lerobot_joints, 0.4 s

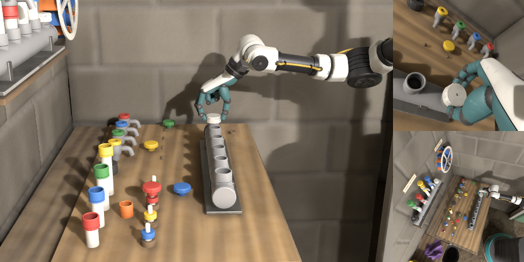R joints 13 54 88 41 -65 21, 485 -567 110, 0 1 -100, 94 -35 0, 36, tips 15 21 124, 24 72 125, 7 72 125, -10 42 56, -22 41 51. Torso joints 357. Base. Camera 829 784 552, -20 -92 -33, -98 21 0
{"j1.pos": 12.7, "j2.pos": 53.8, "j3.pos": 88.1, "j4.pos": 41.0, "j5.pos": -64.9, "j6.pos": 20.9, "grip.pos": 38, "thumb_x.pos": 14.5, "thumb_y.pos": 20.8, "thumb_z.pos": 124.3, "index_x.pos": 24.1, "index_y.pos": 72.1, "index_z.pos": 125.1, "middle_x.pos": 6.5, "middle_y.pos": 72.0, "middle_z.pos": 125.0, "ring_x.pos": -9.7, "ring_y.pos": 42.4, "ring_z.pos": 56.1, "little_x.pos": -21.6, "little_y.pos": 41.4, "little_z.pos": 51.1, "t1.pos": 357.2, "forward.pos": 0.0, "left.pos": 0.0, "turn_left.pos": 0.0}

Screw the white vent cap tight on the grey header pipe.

{"j1.pos": 25.2, "j2.pos": 36.2, "j3.pos": 81.2, "j4.pos": 1.5, "j5.pos": -88.1, "j6.pos": 59.1, "grip.pos": 22, "thumb_x.pos": 17.0, "thumb_y.pos": 40.8, "thumb_z.pos": 120.0, "index_x.pos": 22.7, "index_y.pos": 61.7, "index_z.pos": 123.1, "middle_x.pos": 6.2, "middle_y.pos": 62.3, "middle_z.pos": 122.0, "ring_x.pos": -9.9, "ring_y.pos": 42.6, "ring_z.pos": 55.9, "little_x.pos": -21.3, "little_y.pos": 41.4, "little_z.pos": 51.1, "t1.pos": 357.2, "forward.pos": 0.0, "left.pos": -0.2, "turn_left.pos": 0.0}
